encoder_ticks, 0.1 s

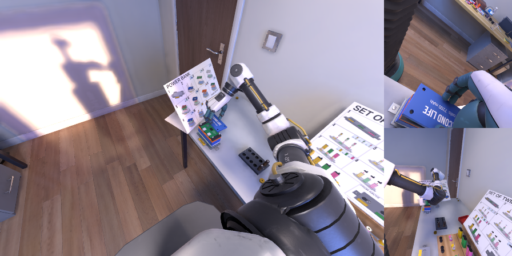R joints 26 55 94 95 -106 -68, 416 -405 163, 0 0 -100, 6 100 0, 41, tips 14 19 124, 23 73 125, 6 76 125, -10 43 56, -22 42 51. Torso joints 348. Base. Head -32 47. Camera 74 -49 646, 55 -36 -75, -53 -85 1
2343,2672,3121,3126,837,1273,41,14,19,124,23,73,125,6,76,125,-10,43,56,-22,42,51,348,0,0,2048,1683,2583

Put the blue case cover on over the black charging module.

2343,2672,3123,3126,837,1275,27,17,39,120,23,65,123,6,66,122,-11,43,56,-22,42,51,348,-14,-16,2079,1684,2583
